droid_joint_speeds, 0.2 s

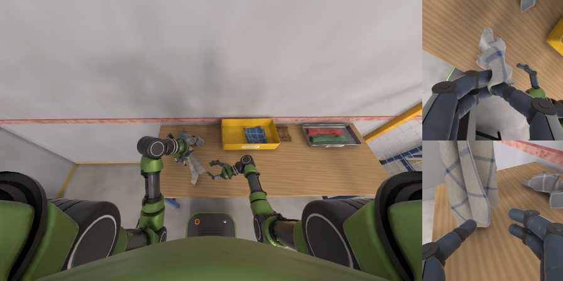R joints -2 -3 77 65 -104 -8, 418 4 129, 31 86 -40, 94 -33 2, 41, tips 0 -30 146, 12 29 147, -12 28 147. L joints -3 -9 141 36 -96 137, 405 128 338, 13 -8 -99, 49 -86 13, 0, tips 0 6 142, 12 -6 145, -12 -5 144. Torso joints 837. Base. Head 0 58. Camera 101 0 978, 53 0 -85, 0 -100 0

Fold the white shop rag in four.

[-0.24, 0.02, -0.08, 0.08, 0.24, 0.04, 0.67, 0.000, 0.000, 0.000, 0.000, 0.000, 0.000, 0.000, 0.000, 0.000, 0.00, 0.00, 0.00, 0.00, 0.00, 0.00, 1.00, 0.000, 0.000, 0.000, 0.000, 0.000, 0.000, 0.000, 0.000, 0.000, 0.000, 0.000, 0.000, 0.00, 0.00, 0.00]
